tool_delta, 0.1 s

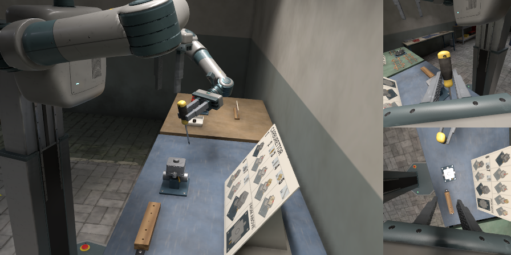R -57 259 972, 0 100 -1, 89 0 -45, 56. L 1 429 1190, -64 31 -70, -73 2 68, 31. Base. Camera 660, 2 37 93, 100 -6 0

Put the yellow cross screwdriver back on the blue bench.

R468499497500499500500 L441556473469462515490 B500500500
